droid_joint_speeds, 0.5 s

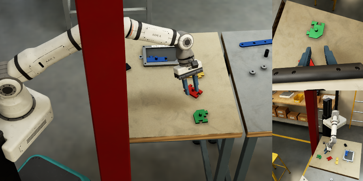R joints 47 58 58 -30 61 91, 481 -605 92, -26 -38 -89, -82 57 0, 34. Torso joints 526. Base. Camera -725 -1061 1517, 57 34 -75, 50 -86 -2

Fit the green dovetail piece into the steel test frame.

[0.14, 0.24, -0.35, 0.01, 0.12, -0.01, 0.69, 0.000, 0.000, 0.000, 0.000]
